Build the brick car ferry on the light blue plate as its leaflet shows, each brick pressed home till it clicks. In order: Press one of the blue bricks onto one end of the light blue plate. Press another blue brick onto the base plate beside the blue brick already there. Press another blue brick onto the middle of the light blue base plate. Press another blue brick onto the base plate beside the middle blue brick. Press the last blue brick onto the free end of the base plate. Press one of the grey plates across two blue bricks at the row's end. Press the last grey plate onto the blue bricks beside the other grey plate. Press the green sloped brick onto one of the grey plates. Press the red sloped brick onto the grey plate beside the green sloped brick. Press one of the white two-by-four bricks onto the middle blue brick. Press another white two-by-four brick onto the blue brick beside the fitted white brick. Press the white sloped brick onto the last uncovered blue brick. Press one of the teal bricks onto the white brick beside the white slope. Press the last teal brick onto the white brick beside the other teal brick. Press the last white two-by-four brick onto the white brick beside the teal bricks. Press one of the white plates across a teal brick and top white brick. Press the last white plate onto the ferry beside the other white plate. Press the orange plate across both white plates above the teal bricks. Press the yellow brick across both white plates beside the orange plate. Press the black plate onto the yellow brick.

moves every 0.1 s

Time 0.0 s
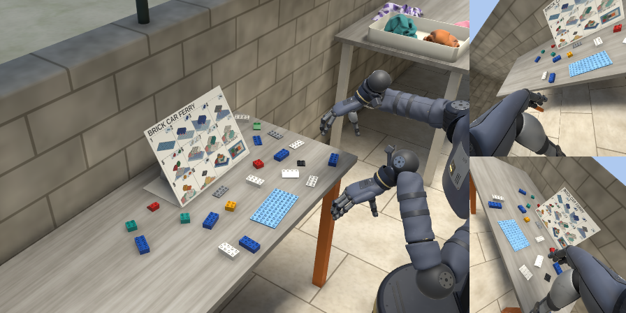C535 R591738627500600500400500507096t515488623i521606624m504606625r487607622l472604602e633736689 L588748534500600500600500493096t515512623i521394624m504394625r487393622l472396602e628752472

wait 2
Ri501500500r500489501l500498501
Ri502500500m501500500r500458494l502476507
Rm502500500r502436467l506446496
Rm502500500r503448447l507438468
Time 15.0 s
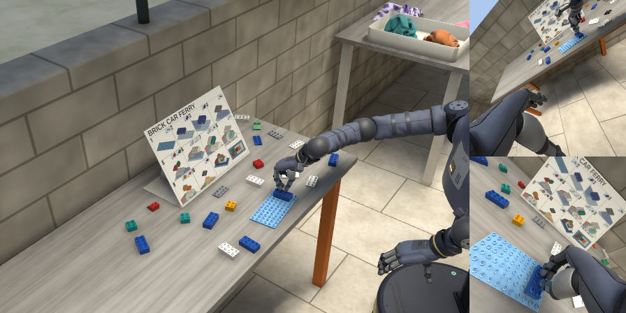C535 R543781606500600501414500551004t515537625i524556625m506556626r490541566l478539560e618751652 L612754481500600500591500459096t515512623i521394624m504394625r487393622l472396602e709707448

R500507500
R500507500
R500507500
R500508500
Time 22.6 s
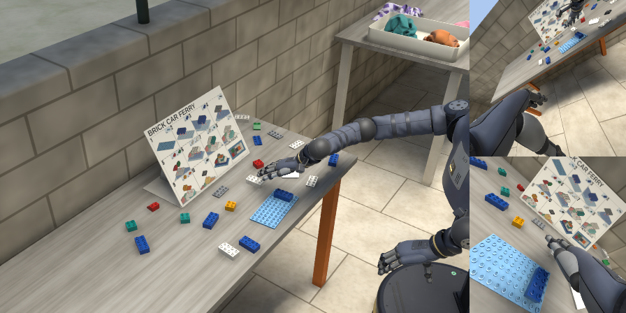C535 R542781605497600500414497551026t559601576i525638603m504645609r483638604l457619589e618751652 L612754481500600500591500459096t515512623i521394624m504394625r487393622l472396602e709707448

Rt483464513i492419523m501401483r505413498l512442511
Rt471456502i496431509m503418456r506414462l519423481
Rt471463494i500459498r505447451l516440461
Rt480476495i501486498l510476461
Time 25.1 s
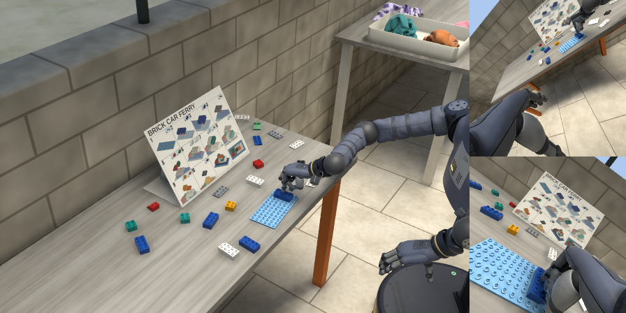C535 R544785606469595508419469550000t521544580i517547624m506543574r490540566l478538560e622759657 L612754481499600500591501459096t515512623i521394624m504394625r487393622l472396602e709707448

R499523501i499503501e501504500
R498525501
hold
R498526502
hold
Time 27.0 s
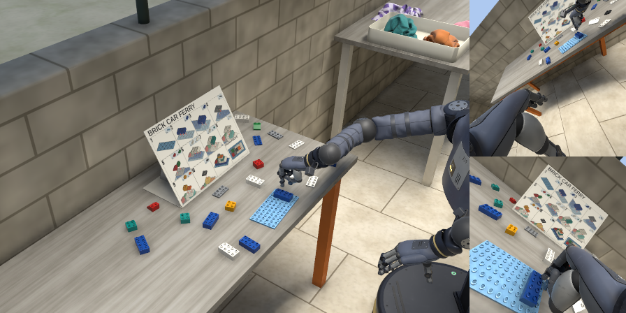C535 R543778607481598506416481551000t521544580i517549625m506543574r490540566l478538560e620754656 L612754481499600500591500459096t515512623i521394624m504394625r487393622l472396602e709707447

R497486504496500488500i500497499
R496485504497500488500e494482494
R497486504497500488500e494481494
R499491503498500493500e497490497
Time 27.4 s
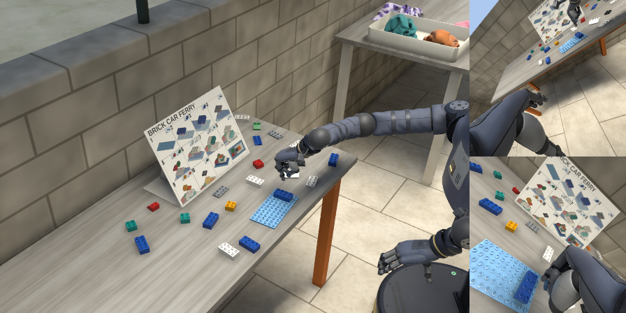C535 R542772608499600501414499552000t521544580i517547624m506543574r490540566l478538560e617747654 L612754481500600500591500459096t515512623i521394624m504394625r487393622l472396602e709707447

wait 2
R500501500500500500500
hold
Rt500501507i499510503m500500504
Rt499493527i499524505m499505523
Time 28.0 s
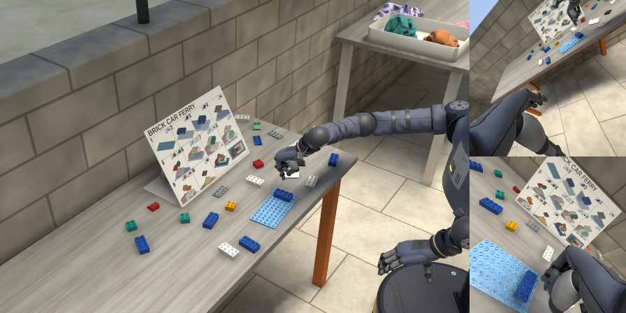C535 R543772608500600500414500551000t521544581i517549625m506543575r490540566l478538560e617746653 L612754481500600500591500459096t515512623i521394624m504394625r487393622l472396602e709707448

Rt496470542i501546502m499529544
R500500500t495447535i506546499m500554545
Rt496452518i507532497m501552528l501501500
Rt498470502i506518496m502538508
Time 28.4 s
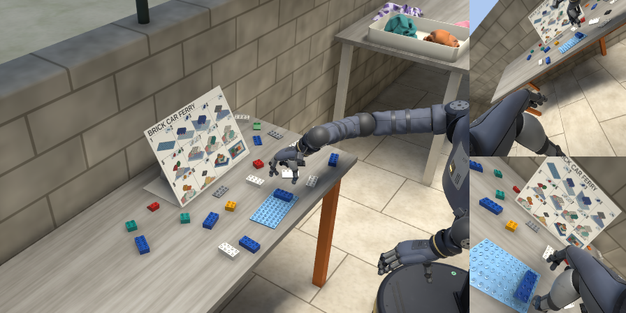C535 R543773608500600500414500551080t516499625i521599626m505589625r490540566l478539560e617746653 L612754481500600500591500459096t515512623i521394624m504394625r487393622l472396602e709707448

Rt499488498m501517500
hold
hold
Rt500499500
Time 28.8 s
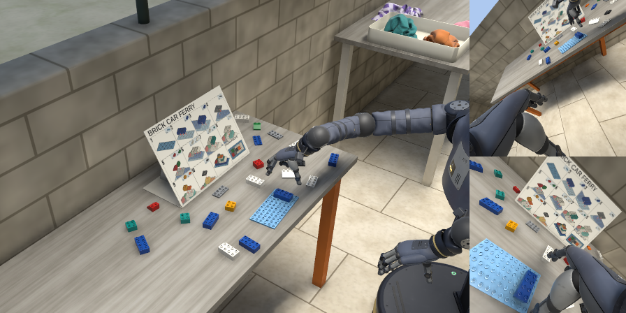C535 R543772608500600500414500551096t515488623i524606624m506606626r490540566l479539560e617746653 L612754481500600500591500459096t515512623i521394624m504394625r487393622l472396602e709707447

hold
R503500503500498500500t500510502i500493501m500494500
R509501510500495500500i500489501m500488500
R517502518500489500500t500505502i500497501m500496500
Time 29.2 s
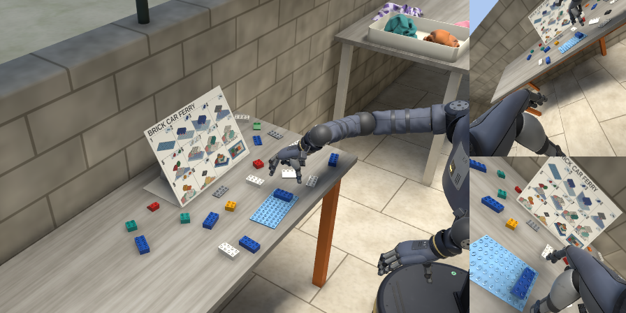C535 R545773611500600501411499546086t515496625i524596627m506598626r490540566l479539560e618747657 L612754481500600500591500459096t515512623i521394624m504394625r487393622l472396602e709707447

R526502527500480500500t500516503i499493501m500492501r500500498l500500498
R532502533499473500500t500503500i500499499m500497500r501500500l500499500
R534502535499469499500t500501499i500499499r500500501
R533502534500466499500i501502498r500500501l500500501
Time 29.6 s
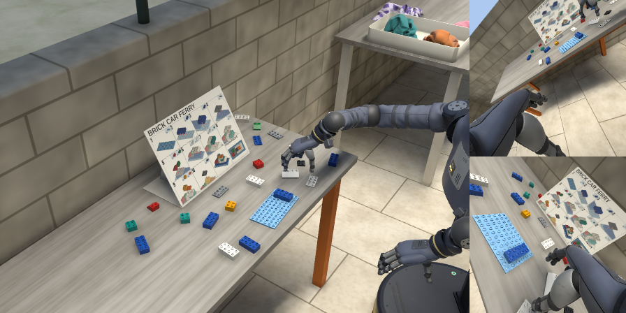C535 R557774623499600500401499513078t515502626i523595626m506594626r490540566l479539559e630753680 L612754481500600500591500459096t515512623i521394624m504394625r487393622l472396602e709707447

R532502532500464499500t500503500i500499500m500496499e542499552
R531502531500464499500t501522500i499488501m500488499r500500497l501501498e543494547
R531502531499464499500t500499500i500499500m500501500r500501500l501500500e542494539
R530502532499464499500r500500501
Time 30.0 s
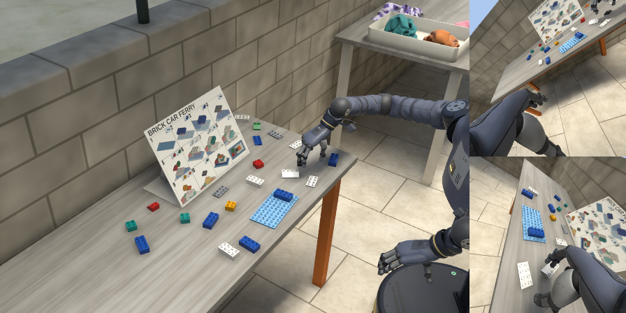C535 R572775637500600501409500459061t516512626i523589626m506587625r490540565l479539559e649751700 L612754481500600500591500459096t515512623i521394624m504394625r487393622l472396602e709707447

R530502532499464500500
R531502532499465500500
R531502533499467499500
R530502532500471499500
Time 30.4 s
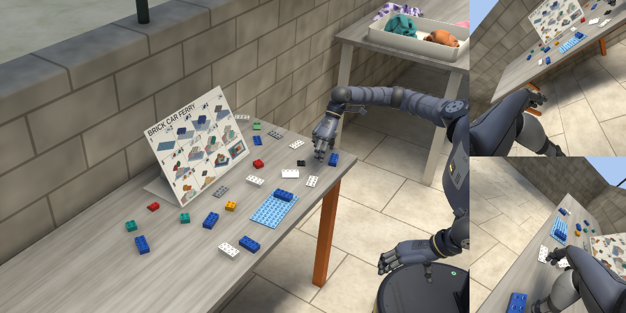C535 R587776653499600500446500416081t515499625i524595625m506594625r490540566l479539560e664748710 L612754481500600500591500459096t515512623i521394624m504394625r487393622l472396602e709707447

R526502528500478499500
R521501522499484499500
R515501516499489499500
R509500510500494500500
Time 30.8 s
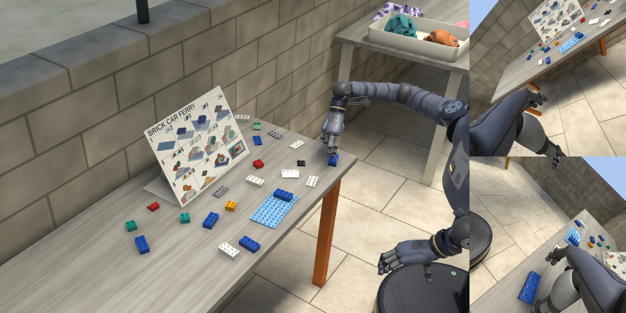C535 R596776661500600500466500406081t515499625i524595625m506594625r490540566l479539560e672746713 L612754481500600500591500459096t515512623i521394624m504394625r487393622l472396602e709707447

R504500505
hold
hold
R500509500500500499500
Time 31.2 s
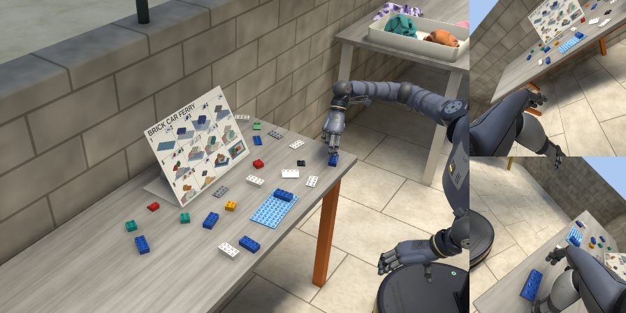C535 R597777662500600500467500406081t515499625i524595625m506594625r490540566l479539560e673746714 L612754481500600500591500459096t515512623i521394624m504394625r487393622l472396602e709707448

R501518501
R501524501500499499500
R500525501
R500520500
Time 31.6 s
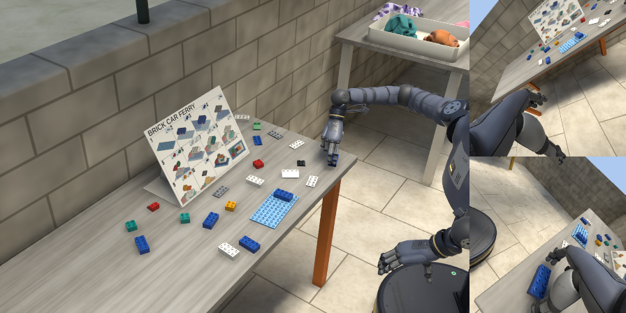C535 R597787662501600500468500405081t515499625i524595625m506594625r490540566l479539560e674748714 L612754481500600500591500459096t515512623i521394624m504394625r487393622l472396602e709707448

R500513500
R500507500
hold
hold
hold
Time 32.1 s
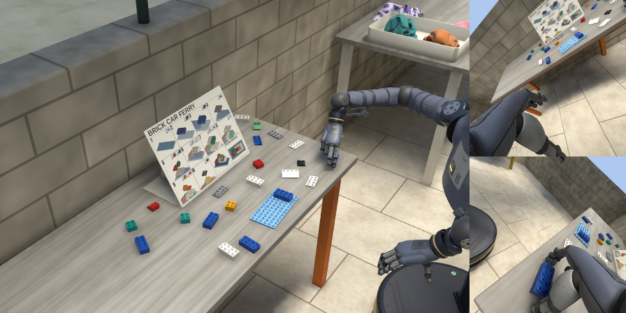C535 R597790662501600500468500405081t515499625i524595625m506594625r490540566l479539560e674749713 L612754481500600500591500459096t515512623i521394624m504394625r487393622l472396602e709707448

R500499500501500501500t500507500i500492500m500492500
Rt500510500i500488500m500488500
Rt500510500i500488500m500488500
Rt500510500i500488500m500488500
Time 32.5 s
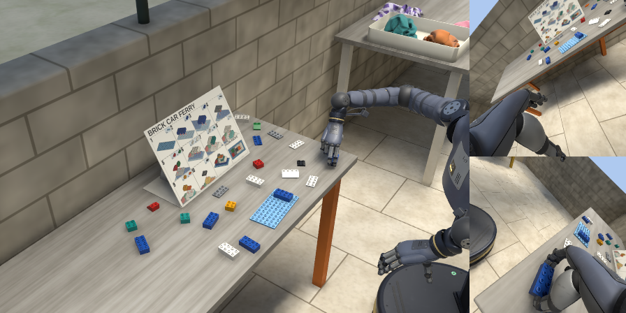C535 R597789662500600501468501405062t515507625i524583625m506583626r490540566l479539560e675749714 L612754481500600500591500459096t515512623i521394624m504394625r487393622l472396602e709707448

R501499500t500498500i500499500m500499500
R501496500t501516499i499493499m500493498r500500498l500500499
R500488499t502535494i498486498m499486496r500500497l500500497
R497480497499502499500t504549487i498478496m499479494
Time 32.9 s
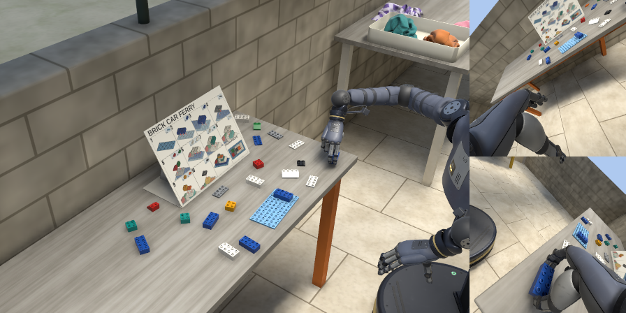C535 R597787662500600501468501405059t515508625i523582625m506581625r490540565l479539559e674748714 L612754481500600500591500459096t515512623i521394624m504394625r487393622l472396602e709707448

R487478486499509499500r500500497l501500497
R477481474500516500500t504548486i498474495m500475493r500500497l501501497
R469487464501523500500
R465492460501528500500r500500497l500500498
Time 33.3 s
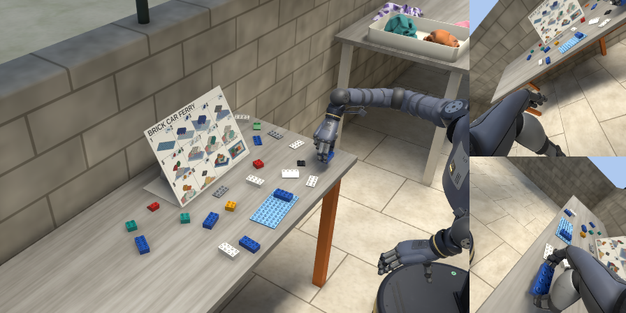C535 R588779652501600500447501415057t515509625i523581625m506581625r490540561l479540555e665750710 L612754481500600500591500459096t515512623i521394624m504394625r487393622l472396602e709707448

R465496459500531501500t503547486m499476493r500500497l500500498e466503482
R466497460500534501500t503545487i499476495m499477493l500500498e465505478
R466496462500535501500t502542489i499478496m499478494r500501497l500501498e461507471
R466496462500535502500t502540490i499479497m500479495e459504466
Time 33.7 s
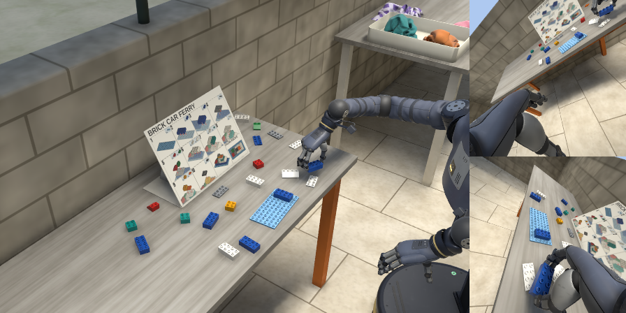C535 R570777633501600500410501457057t515509625i524581625m506581625r490540558l479540552e648752700 L612754481500600500591500459096t515512623i521394624m504394625r487393622l472396602e709707448

R467497462501535502500t502538491i498480497m499480495l500501499e457503459
R467497462501535501500r499501499l500501499
R466497462501534501500m499481495
R466498461501533501500r500502499l500501499
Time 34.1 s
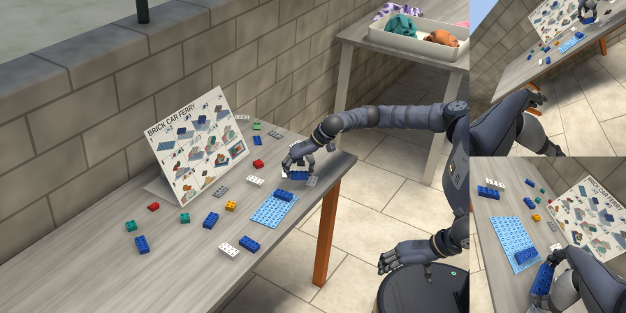C535 R555775616500600500400500508058t515509625i523581625m506581625r490541557l478541551e629753679 L612754481500600500591500459096t515512623i521394624m504394625r487393622l472396602e709707448

R466499461501532500500
R466500461501529500500t503540491m500480495r500502499
R470505466501523501500
R476510473501516501500
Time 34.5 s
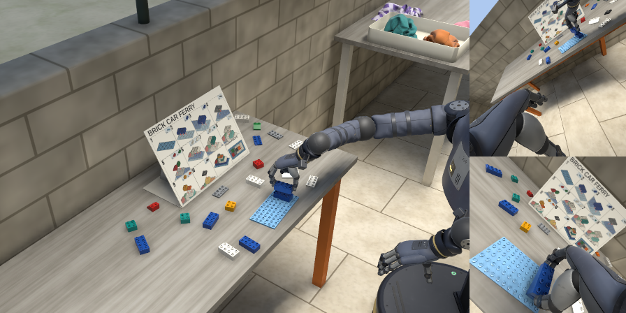C535 R541776600500600500411500546058t515509625i524581625m507581625r490543556l478542551e617748650 L612754481500600500591500459096t515512623i521394624m504394625r487393622l472396602e709707448

R486514485500510501500
R495514495500505500500
R499511500
hold
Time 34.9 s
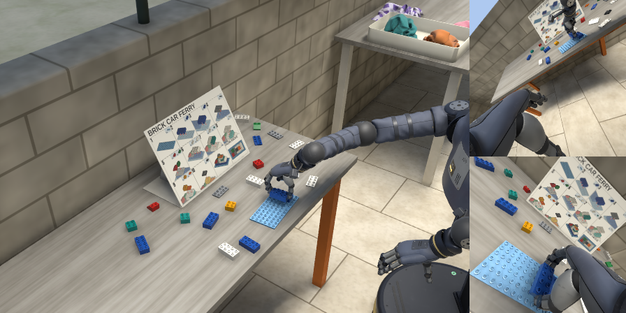C535 R538781597500600500414500552058t515509625i524581625m507581625r490543556l478542551e616748641 L612754481500600500591500459096t515512623i521394624m504394625r487393622l472396602e709707448

hold
R500500501500500501500
R500500501
hold
hold
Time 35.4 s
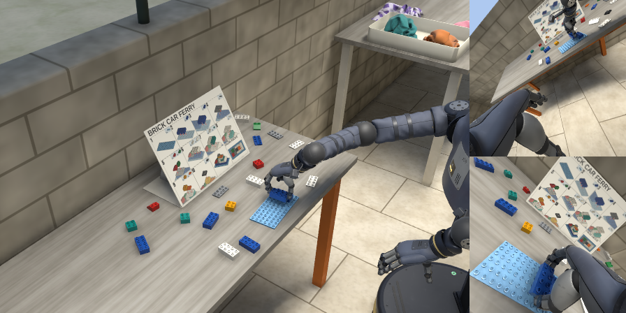C535 R538781597499600500414499552058t515509625i524581625m507581625r490543556l478542551e616749642 L612754481500600500591500459096t515512623i521394624m504394625r487393622l472396602e709707447

R500504502
R500509503499500499500e501501504
R500512502
R500511501500500500500
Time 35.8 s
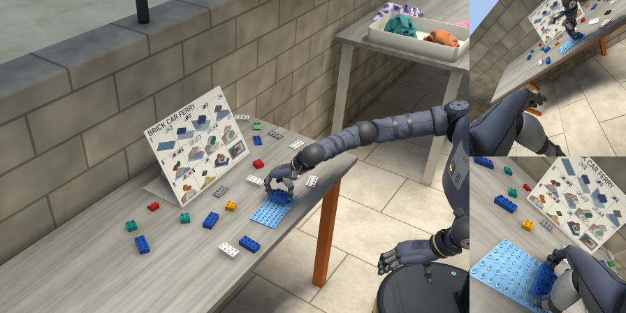C535 R538784598500600500414500552058t515509625i524581625m507581625r490543556l478542551e616749643 L612754481500600500591500459096t515512623i521394624m504394625r487393622l472396602e709707447

R501508501
R501504501t504539491
R501503501
R500504501
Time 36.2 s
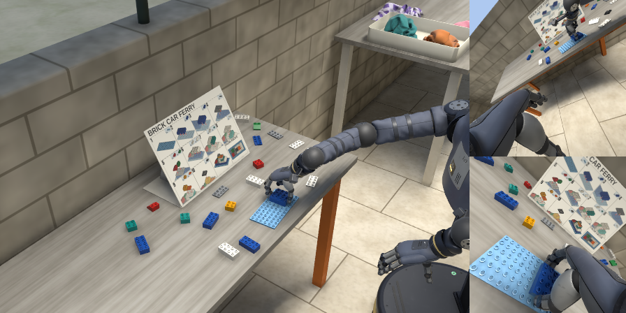C535 R538787598500600500414500552058t515509625i524581625m507581625r490543556l478542551e617751643 L612754481500600500591500459096t515512623i521394624m504394625r487393622l472396602e709707447

hold
Rt504540490i498479496
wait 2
R500507500
R500512500
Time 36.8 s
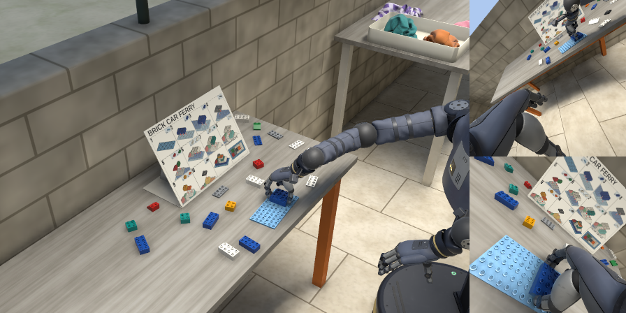C535 R538787598500600500414500551057t515509624i524581625m507581625r490543556l478542551e617751643 L612754481500600500591500459096t515512623i521394624m504394625r487393622l472396602e709707448

R500516501
R500520501
R500518501
Rt503542490i498479496m499479494
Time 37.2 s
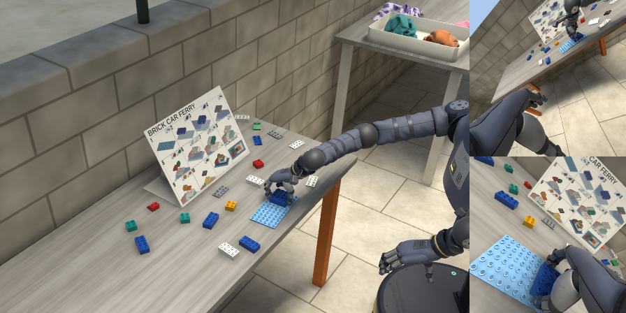C535 R538789598499600499414499551057t515508624i523580625m506580625r490543556l478542551e617752643 L612754481499600500591501459096t515512623i521394624m504394625r487393622l472396602e709706447

Rt503544489i498478496
hold
R501516501t503534494i499483498m500484497
R501509501t501512500i500494500m500494500
R501502500500500500500t500499500i500501500m500501500
R500501500t500498500i500502500m500502500
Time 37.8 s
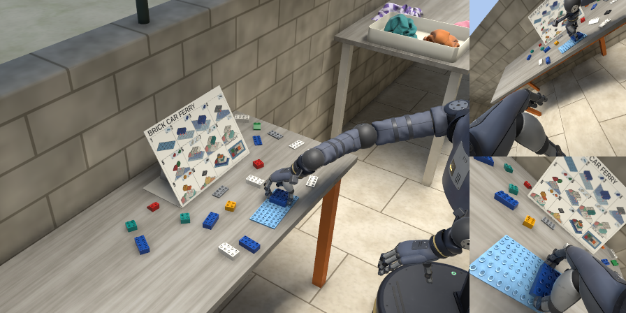C535 R538788599499600499414499552061t515506624i524582625m506582625r490543556l478542551e617752643 L612754481500600500591500459096t515512623i521394624m504394625r487393622l472396602e709707448

R501499500t500497500i500503500m500503500
R501490500t500497500i500504500m500504500
R501481500500498500500t500492500i500511500m500511500r500498504l500498504
R506479502500490500500t500495500i500508500m500508500l500499503
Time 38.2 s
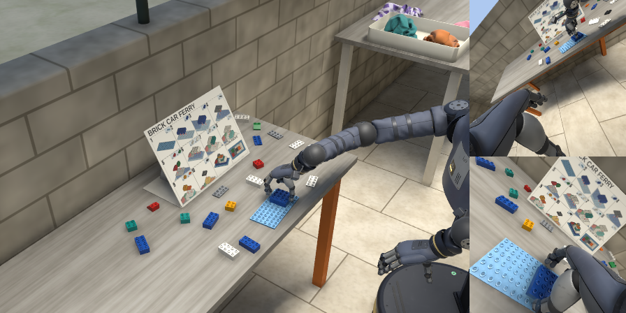C535 R539783598499600499413499549074t515501624i524590625m507590625r490542558l478541552e617751644 L612754481500600500591500459096t515512623i521394624m504394625r487393622l472396602e709707448

R513481504501481500500t500498500r500498507l501498506
R520484506500472499500e506499539
R524486506500465499500l500500503e510499545
R525488506500462499500r500500502l500500502
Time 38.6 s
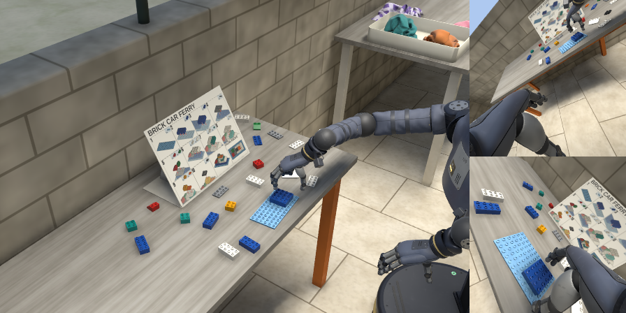C535 R548776601499600500400499505077t515500624i524592625m507592625r490541563l478540557e619750660 L612754481500600500591500459096t515512623i521394624m504394625r487393622l472396602e709707447

R525490506500462499500r500500502l500500502
R524492506500462499500r500500502l501499502
R524492506499462499500
R525492506499463499500r500499501
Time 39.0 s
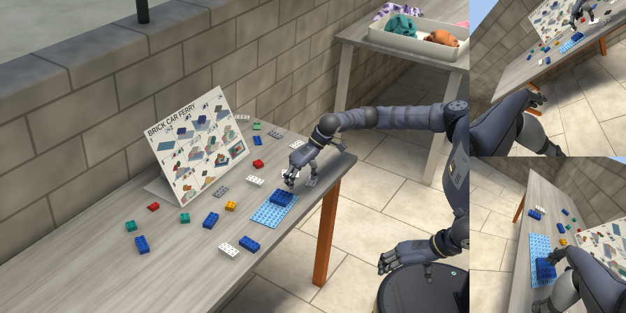C535 R559772603500600500414500450077t514500624i524592625m507592625r490541565l479539559e626751674 L612754481500600500591500459096t515512623i521394624m504394625r487393622l472396602e709707447

R525492507500465499500
R522493506500470499500
R520495505499477499500
R516496504499485499500
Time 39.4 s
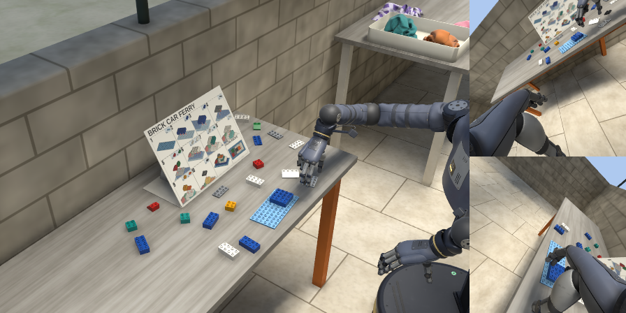C535 R569769606500600500441500419077t514500624i524592625m507592625r490540566l479539559e630751680 L612754481500600500591500459096t515512623i521394624m504394625r487393622l472396602e709707447

R511497502500491500500
R505498501500495500500
hold
hold
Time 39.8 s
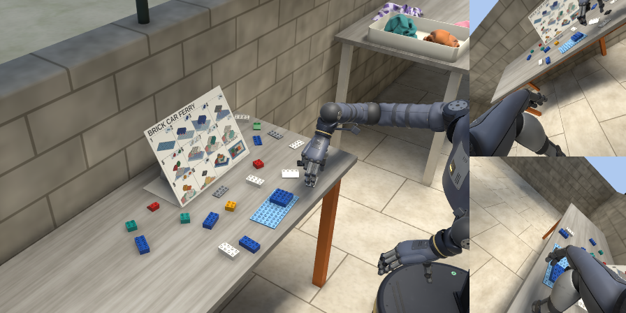C535 R571769606500600500446500416077t514500624i524592625m507592625r490540566l479539559e630751682 L612754481500600500591500459096t515512623i521394624m504394625r487393622l472396602e709707447

R500500500 B500500501
B500500511
B500500528
R500500498 L501500499 B500500544
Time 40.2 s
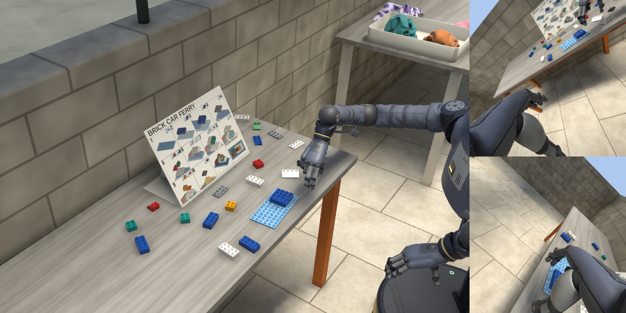C535 R569769599500600500451500413077t514500624i524592625m507592625r490540566l479539559e627751679 L617754476500600500593500464096t515512623i521394624m504394625r487393622l472396602e714707448

B500500550
L501500499 B500500545
B500500531
B501500513
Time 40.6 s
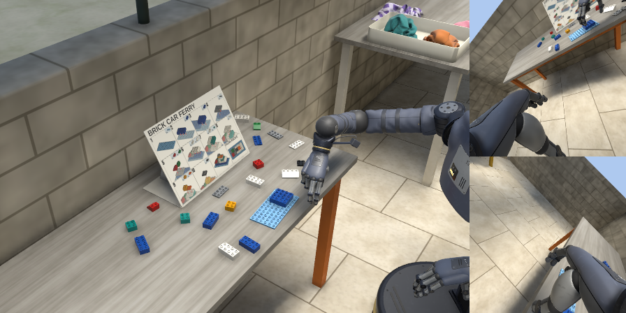C535 R568769581500600501462501408077t514500624i524592625m507592625r490540566l479539559e614751666 L630754465499600500597501475096t515512623i521394624m504394625r487393622l472396602e732707450

R500500502 L499500502 B506500501
R499500502 B516500498
B527500499
B536500500
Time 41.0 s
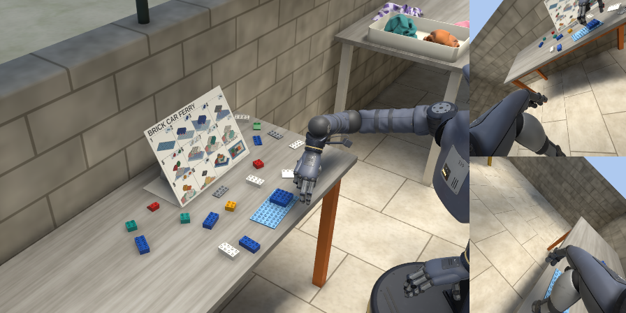C535 R559768581500600500461500408077t514500624i524592625m507592625r490540566l479539559e607751666 L622754465499600500597501475096t515512623i521394624m504394625r487393622l472396602e725707449

B544500500
L499500500 B552500499
B558500499
B563500500
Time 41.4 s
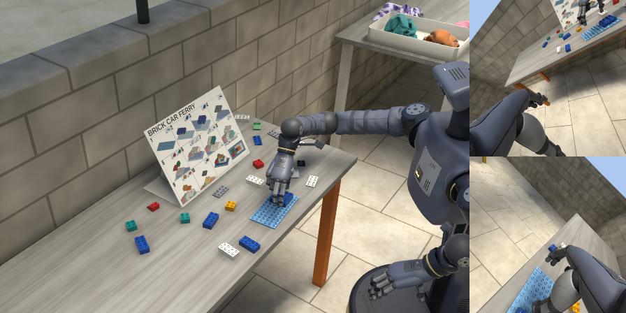C535 R536769579500600500461500408077t514500624i524592625m507592625r490540566l479539559e585751664 L598754463499600500597501475096t515512623i521394624m504394625r487393622l472396602e703707447

B565500500
B566500500
B565500500
B562500500
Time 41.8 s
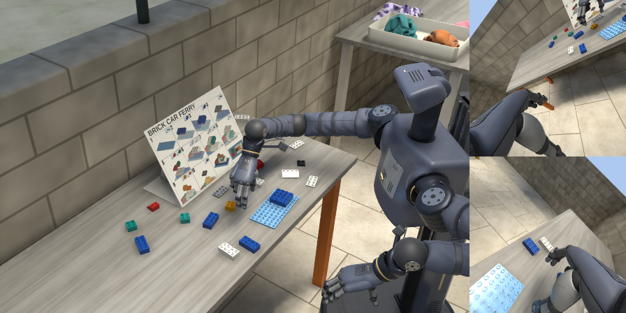C535 R506769576500600500461500408077t514500624i524592625m507592625r490540566l479539559e556751661 L568754460500600500597500475096t515512623i521394624m504394625r487393622l472396602e674707444

B558500500
B552500500
B544500500
B536500500
